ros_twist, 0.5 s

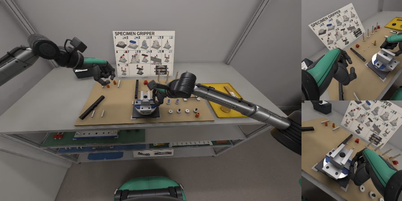R 479 -43 72, -3 27 -96, 99 15 1, 0, tips 17 37 106, 19 56 109, 7 45 63, -10 42 56, -22 42 51. L 519 154 173, -11 -32 -94, -94 35 -1, 4, tips 18 -33 106, 18 -61 108, 7 -43 74, -10 -40 66, -22 -40 59. Base. Head -3 40. Camera 146 -3 457, 67 -4 -74, -5 -100 1

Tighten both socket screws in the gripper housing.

right_twist: {linear: {x: 0.000, y: 0.001, z: 0.000}, angular: {x: 0.00, y: 0.00, z: -0.08}}
right_gripper: {position: 0.000}
right_thumb: {thumb_x: 0.000, thumb_y: 0.000, thumb_z: 0.000}
right_index: {index_x: 0.000, index_y: 0.000, index_z: 0.000}
right_middle: {middle_x: 0.000, middle_y: 0.000, middle_z: 0.000}
right_ring: {ring_x: 0.000, ring_y: 0.000, ring_z: 0.000}
right_little: {little_x: 0.000, little_y: 0.000, little_z: 0.000}
left_twist: {linear: {x: 0.000, y: 0.000, z: 0.000}, angular: {x: 0.00, y: 0.00, z: 0.00}}
left_gripper: {position: 0.004}
left_thumb: {thumb_x: 0.000, thumb_y: 0.000, thumb_z: 0.000}
left_index: {index_x: 0.000, index_y: 0.000, index_z: 0.000}
left_middle: {middle_x: 0.000, middle_y: 0.000, middle_z: 0.000}
left_ring: {ring_x: 0.000, ring_y: 0.000, ring_z: 0.000}
left_little: {little_x: 0.000, little_y: 0.000, little_z: 0.000}
cmd_vel: {linear: {x: 0.000, y: 0.000}, angular: {z: 0.000}}
head: {pan: 0.00, tilt: 0.00}
